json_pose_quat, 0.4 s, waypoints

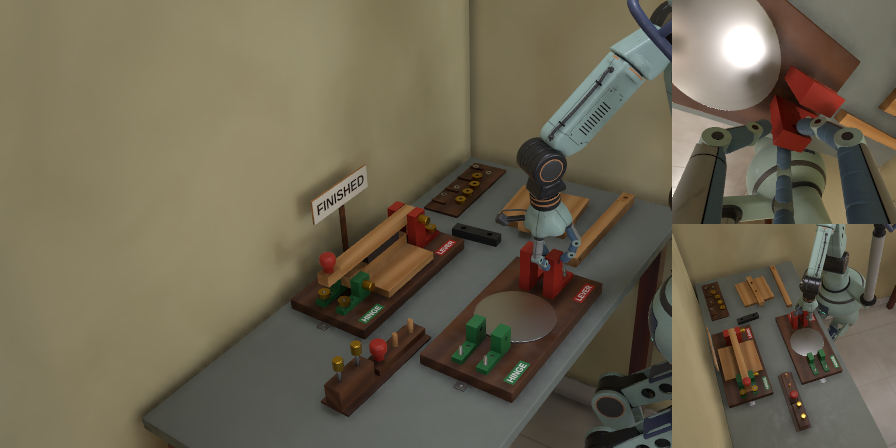R 251 125 130, -9 -17 -98, -30 -93 19, 34, tips 0 -25 146, 22 13 147, -22 13 147. Base. Camera 45 1612 1150, 36 -77 -52, -92 -37 -9
{"arm": {"position": [0.251, 0.125, 0.130], "rotation": [0.090, 0.983, -0.157, -0.030], "gripper": 0.034, "thumb": [0.000, -0.025, 0.146], "index": [0.022, 0.013, 0.147], "middle": [-0.022, 0.013, 0.147]}, "base": [0.000, 0.000, 0.000]}

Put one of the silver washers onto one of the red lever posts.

{"arm": {"position": [0.251, 0.125, 0.148], "rotation": [0.091, 0.983, -0.156, -0.031], "gripper": 0.035, "index": [0.023, 0.013, 0.147]}}
